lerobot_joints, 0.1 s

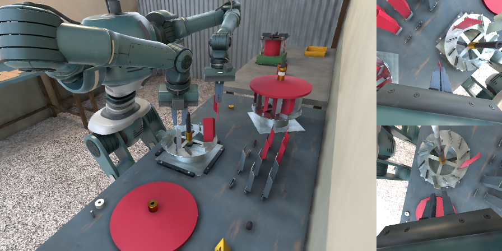R joints 117 39 -116 126 -67 65 -45, 317 -101 211, -15 14 -98, 86 52 -5, 16. L joints 106 50 -109 131 -87 69 19, 342 138 187, 4 -15 -99, -87 -49 4, 0. Torso joints 406. Base. Camera 663 -596 561, -46 72 -52, 86 51 -6
{"right_j1.pos": 116.6, "right_j2.pos": 38.8, "right_j3.pos": -116.1, "right_j4.pos": 125.8, "right_j5.pos": -66.9, "right_j6.pos": 65.0, "right_j7.pos": -44.6, "right_grip.pos": 14, "left_j1.pos": 105.7, "left_j2.pos": 49.6, "left_j3.pos": -109.1, "left_j4.pos": 130.7, "left_j5.pos": -87.4, "left_j6.pos": 69.4, "left_j7.pos": 18.9, "left_grip.pos": 0, "t1.pos": 406.0, "forward.pos": 0.0, "left.pos": 0.0, "turn_left.pos": 0.0}

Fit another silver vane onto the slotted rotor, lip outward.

{"right_j1.pos": 113.9, "right_j2.pos": 33.8, "right_j3.pos": -117.1, "right_j4.pos": 115.7, "right_j5.pos": -67.2, "right_j6.pos": 62.9, "right_j7.pos": -41.9, "right_grip.pos": 25, "left_j1.pos": 104.6, "left_j2.pos": 49.0, "left_j3.pos": -107.3, "left_j4.pos": 134.2, "left_j5.pos": -88.4, "left_j6.pos": 67.4, "left_j7.pos": 3.3, "left_grip.pos": 0, "t1.pos": 407.2, "forward.pos": -0.1, "left.pos": 0.1, "turn_left.pos": 0.0}
